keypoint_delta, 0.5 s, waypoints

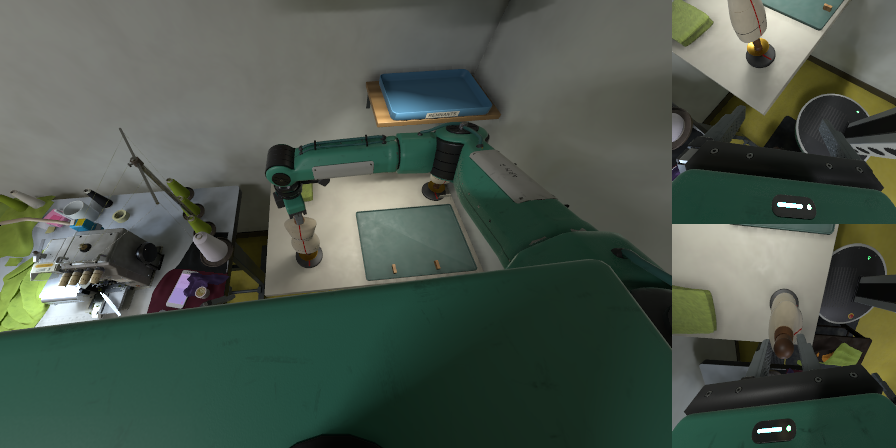R -121 586 366, 1 100 0, 35 0 -94, 38. L -290 709 94, 49 74 46, 53 16 -83, 110. Base. Camera 915, -1 87 49, 100 1 0

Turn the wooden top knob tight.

R501499499462500451537500552 L500500500 B500500500
